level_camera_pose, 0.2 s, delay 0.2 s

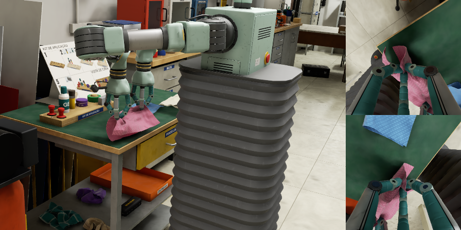R -94 492 1615, 0 100 0, 88 0 -48, 3, tips 0 -12 145, 2 3 143, -12 6 144. L -176 492 1462, 0 100 0, -88 0 48, 4, tips 0 11 145, 5 -4 142, -12 -5 143. Base. Camera 1382, 2 31 95, 100 -6 0
R476623654500600500588500452003t500500500i500500500m500500500 L456623615500600500412500548004t500500500i500500500m500500500 B500500500

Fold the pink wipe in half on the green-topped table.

R471629657500600500588500452002t500515492i484489488m519490488 L450629618500600500412500548000t500486492i486510490m517508490
